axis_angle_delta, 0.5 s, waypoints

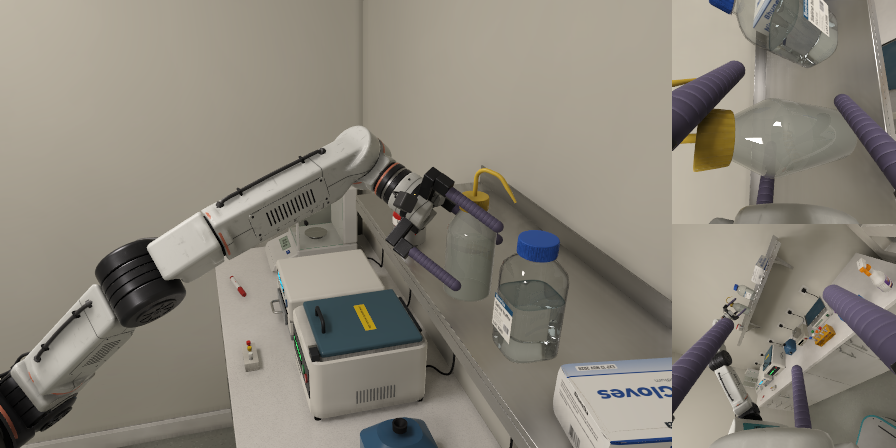R 541 -335 1447, 61 79 -7, 75 -61 -26, 116. L 748 597 1595, 90 -8 -42, -38 -60 -70, 116. Camera 983 -189 2014, -48 77 -43, 85 52 -2

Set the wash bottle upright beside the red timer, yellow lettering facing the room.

right position: 0.0 0.0 0.0
left position: 0.1 0.2 -0.1; gripper: 9.0
